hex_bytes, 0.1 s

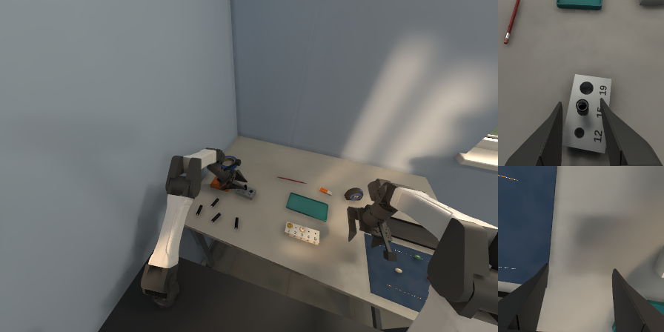R 419 631 256, 2 100 3, -95 1 30, 75. L -23 649 554, 68 72 -16, -21 -2 -98, 45. Camera 712, 0 69 73, 100 0 0

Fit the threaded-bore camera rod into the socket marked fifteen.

80080080080080080000085181F752811800807678
